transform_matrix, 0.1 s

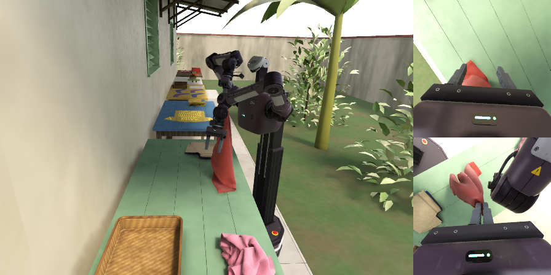R 360 28 1310, 29 24 -93, 70 60 38, 5. L 499 138 1061, 30 15 -94, 45 -89 0, 70. Base. Camera 1248 1240 1625, -51 -79 -35, -85 53 3
right matrix: -0.651 0.702 0.287 0.360 0.759 0.604 0.244 0.028 -0.002 0.377 -0.926 1.310; gripper: 0.005
left matrix: 0.841 0.448 0.304 0.499 0.421 -0.894 0.155 0.138 0.341 -0.002 -0.940 1.061; gripper: 0.070
base: 0.000 0.000 0.000

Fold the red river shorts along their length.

right matrix: -0.651 0.702 0.287 0.360 0.759 0.603 0.246 0.028 0.000 0.378 -0.926 1.311; gripper: 0.004
